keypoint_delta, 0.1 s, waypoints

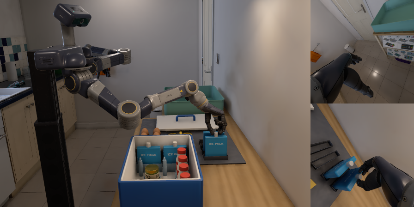R 257 469 1175, 6 96 -26, 97 0 23, 20, tips 15 29 125, 24 65 125, 6 64 126, -10 40 66, -22 39 60. L -404 340 2037, 0 100 0, -58 0 -81, 96, tips 15 12 123, 21 -106 124, 4 -106 125, -13 -107 122, -28 -104 102. Base. Camera 612, -1 27 96, 100 4 0

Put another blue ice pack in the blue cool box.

R499506502510498500493498496t500505500i500495500m500494500r500500500l500500500 L500500499499500501501499500 B500499500
